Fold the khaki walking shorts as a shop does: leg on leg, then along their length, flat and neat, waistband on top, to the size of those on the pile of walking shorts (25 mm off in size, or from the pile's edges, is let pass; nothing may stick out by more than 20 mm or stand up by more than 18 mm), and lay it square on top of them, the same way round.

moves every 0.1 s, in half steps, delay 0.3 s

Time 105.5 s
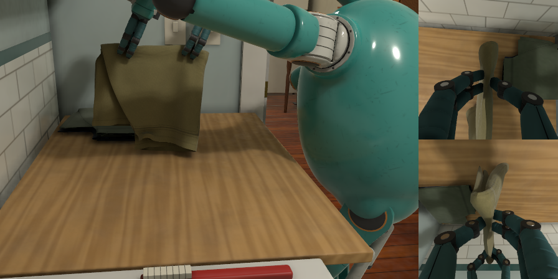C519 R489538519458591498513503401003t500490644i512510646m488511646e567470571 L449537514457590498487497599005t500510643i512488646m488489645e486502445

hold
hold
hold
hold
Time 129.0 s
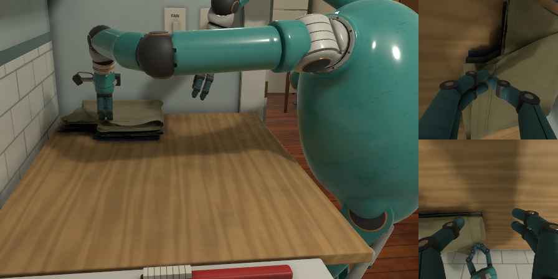C519 R494565534470596500513504401075t500453645i512545646m488545647e561479580 L428585540490594533488466593000t500509645i512493646m488493646e477532460

L515464489493498503500i500497501
L518464487493498503500t500502500m500498500
L519468484492500502500t500501500
L523470483492500502500t500501500i500499500
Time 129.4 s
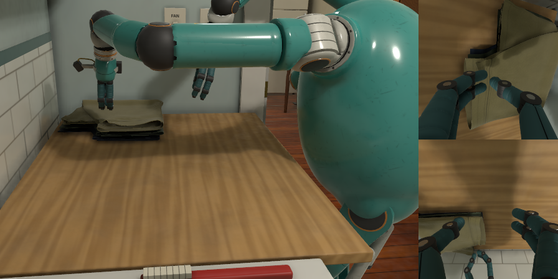C519 R494565534470596500513504401075t500453645i512545646m488545647e562479581 L429577539488595530488469594004t500511645i512490646m488490646e477528460

L525474482495498503500t500501500
L527478483495498503500i500499500m500499501
R500500500 L525484484495500503500t500501500i500499500
L524488485495500503500m500499500
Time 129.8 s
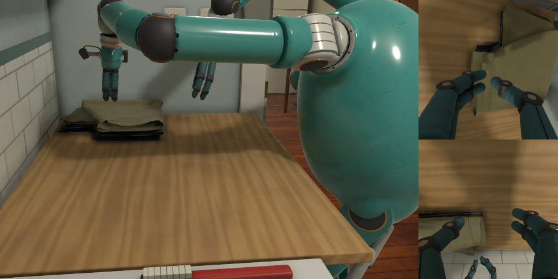C519 R494565534470596500513504401075t500453645i512545646m488545647e561479581 L433570535486596524488474596007t500513646i512488647m488488646e478523457

L519492484
L516494488497500499500
L510498493497500499500
L504500498
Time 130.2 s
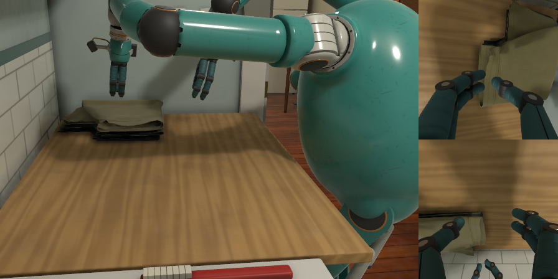C519 R494565534470596500513504401075t500453645i512545646m488545647e561479581 L439566531484597520487478597009t500514646i512488647m488487647e479520453

hold
hold
R502500499t500499500i500501500m500501500 L505498491t500502500i500498500m500498500
R505500497499500498500t500498500i500502500m500502500 L510496484498500501500t500504500i500496500m500496500
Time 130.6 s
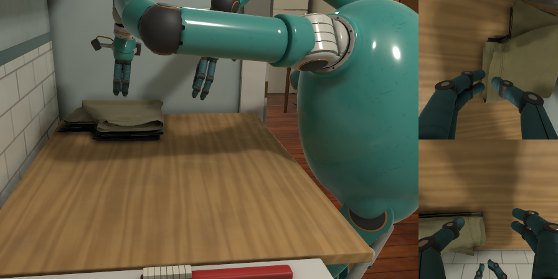C519 R494565534470596500513504401075t500453645i512545646m488545647e561479581 L441565530484597519487479597010t500514646i512487647m488487646e480519451

R507498497 L512496479t500504500i500495500m500496500
R507498497t500498500i500503500m500503500 L513496476498500501500t500503500m500497500
R506498495 L514496474497500499500t500505500i500495500m500496500
R508500494t500497500i500503500m500503500 L516494473497500499500t500504500m500496500
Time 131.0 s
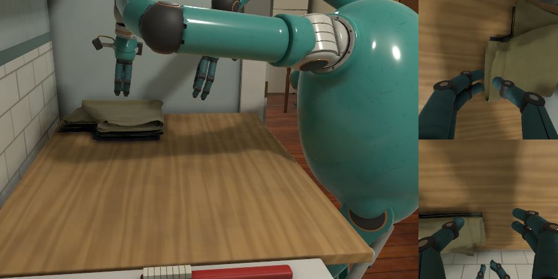C519 R495565534471596499513503401076t500453645i512546647m488546647e562479581 L443564528483597518487480597013t500516646i512486647m488485646e481519450

R511500495499500498500 L517494470496500502500t500506500i500494500m500494500
R511500495t500496500i500503500m500503500 L518494467t500503500i500497500m500496500
R511498495501500497500i500503500m500503500 L521492466497500499500t500507500i500493500m500493500
R511498495t500497500i500503500m500503500 L522492463496500500500t500503500i500496500m500496500
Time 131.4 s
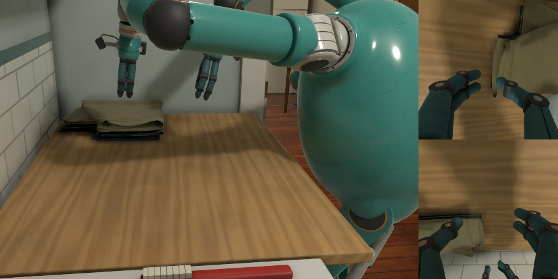C519 R496565533471596499513503401081t500450645i512549647m488549647e562478580 L446563522483597517487481597023t500521646i512481647m488481646e483516445

R510498493499500498500i500503500m500503500 L523494460t500508500i500492500m500492500
R512498492t500497500i500503500m500503500 L524494462496500500500t500503500i500497500m500497500
R514498493499500498500t500497500i500503500m500503500 L526494461t500510500i500491500m500490500
R513500494t500497500i500503500m500503500 L527494459496498500500t500503500i500497500m500497500
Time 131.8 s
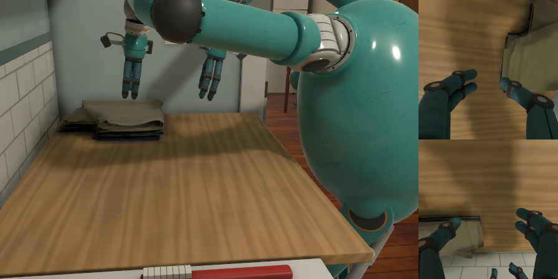C519 R499564532473596499513503401089t500446646i512552647m488552647e563477580 L451562514482597514488484598036t500527646i512474647m488474646e488512438

R513498494499500498500t500497500i500504500m500504500 L528494456496498500500t500510500i500489500m500490500
R514498493t500497500 L528496456496500502500t500503500i500496500m500497500
R514498493499500498500t500496500i500504500m500504500 L531498457496500500500t500510500i500489500m500489500
R514498491 L532498456496500500500t500503500i500497500m500496500
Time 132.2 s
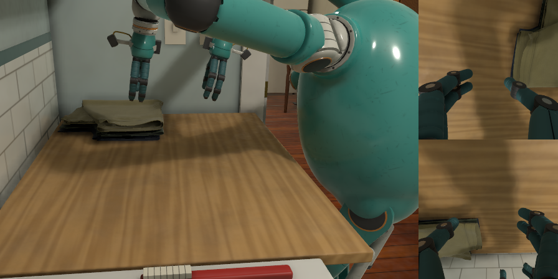C519 R502564530474596499513502401095t500443646i512555647m488555647e563476580 L457561505482598511487487598050t500534646i512467647m488467647e494507431

R514498491501500497500t500496500i500504500m500504500 L531500457496500500500t500510500i500490500m500489500
R514498493 L531500457496500500500t500504500i500496500m500496500
R514500493499500498500t500496500i500504500m500504500 L532500456t500511500i500489500m500489500e549474477
R513498494499500498500 L533500458496500497500t500504500i500496500m500496500e549478477
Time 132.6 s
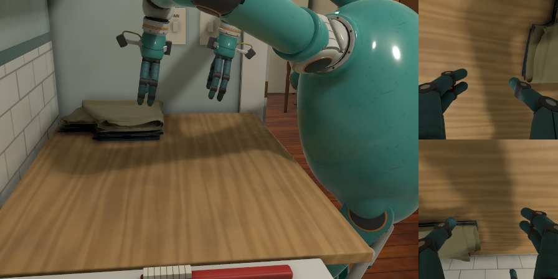C519 R505564529475597498513502401103t500439646i512559647m488559647e564474580 L464560496481598508487490599066t500542646i512459647m488459647e504499424

R514498491t500497500i500504500m500504500 L532500459495500498500t500511500i500489500m500489500
R514498491499500498500t500497500i500503500 L530500460t500504499i500496499m500497499
R513498494499500498500t500497500i500503500m500503500 L531498461497500499500t500510499i500490499m500490499
R513500494499500498500t500497500i500503500m500503500 L531498463496500500500t500502500i500497500m500497500
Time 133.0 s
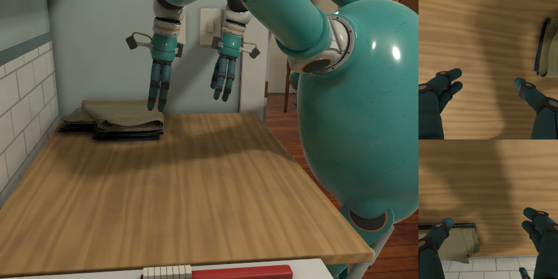C519 R508563527476597498513501401112t500435646i512564647m488564647e565473579 L471560486482598505487493599084t500551646i512450647m488450647e514493419

R512498492499500498500t500497500i500503500m500503500 L530500466t500509500i500491500m500490500
R510498493t500497500i500503500m500503500 L528500465497500499500t500501500i500499500m500499500
R511498495499500498500i500502500 L527500468496500497500t500508500i500492500m500492500
R511500495t500497500i500503500m500503500 L526500470t500502500i500498500m500498500
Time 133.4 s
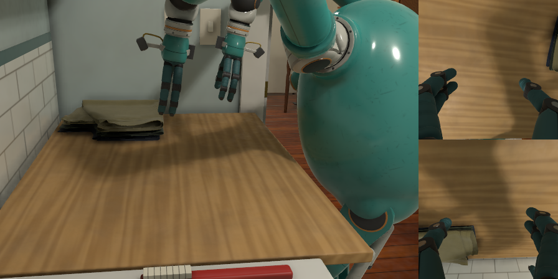C519 R511563526477597498513501401120t500431646i512568647m488568647e566472579 L478560478482598502487495599100t500559646i512442647m488442647e526488415

R509500496 L525500473497500499500t500509500i500492500m500492500
R509498496t500498500i500502500m500502500 L523500474496500500500t500503500i500498500m500498500
R509498496501500497500 L521500475t500507500i500493500m500493500e531500490
R507500497t500499500i500501500m500501500 L518500478t500502500i500497500m500498500e527510487
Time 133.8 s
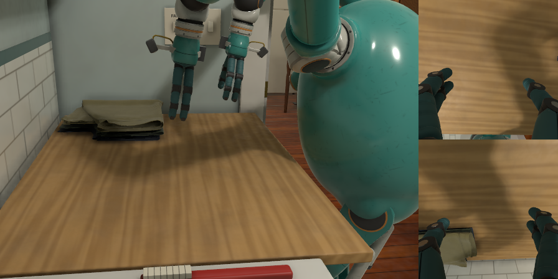C519 R513563524478598497513500401126t500427645i512572647m488572647e566472578 L484560471483598500487497599113t500565646i512435647m488435647e536485413

R505500496t500499500m500501500 L513498481497500499500t500505500i500495500m500495500e518522483
R505502497 L509498482e509534481
L505498491e504524485
L503500496e499508494
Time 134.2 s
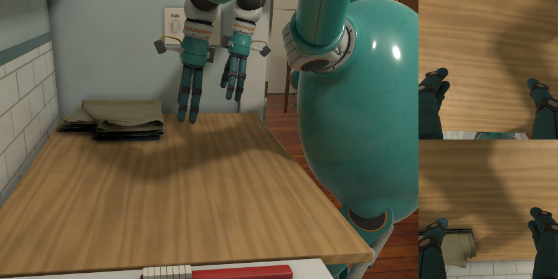C519 R515562524479598498513500401126t500425645i512574646m488574647e567471578 L489560466483598499487499599126t500572646i512429647m488429647e544485411

R500500500 Le497502499
hold
hold
hold
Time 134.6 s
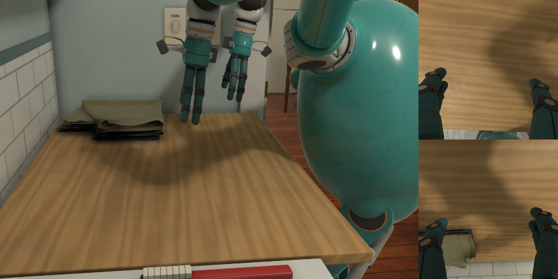C519 R515562523479598498513501401126t500425645i512574646m488574647e567470577 L490560464483599498487500599126t500575646i512426647m488426647e546489408

hold
hold
hold
hold
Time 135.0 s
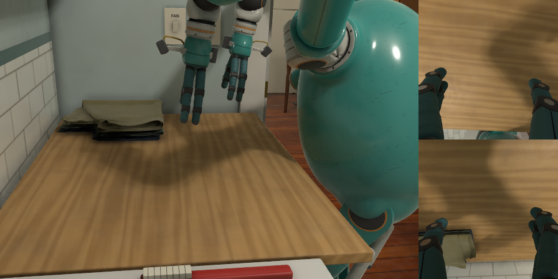C519 R515562523479598498513500401126t500425645i512574646m488574647e567470577 L490560464483599498487500599126t500575646i512426647m488426647e545489408

hold
hold
hold
hold
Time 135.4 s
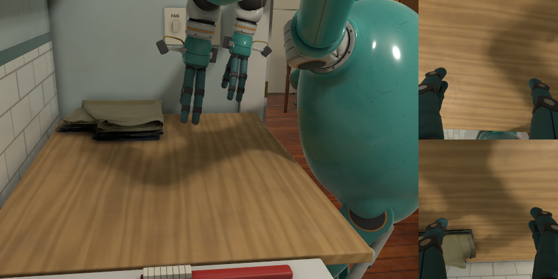C519 R515562523479598498513500401126t500425645i512574646m488574647e567470577 L490560464483599498487500599126t500575646i512426647m488426647e545489408

done
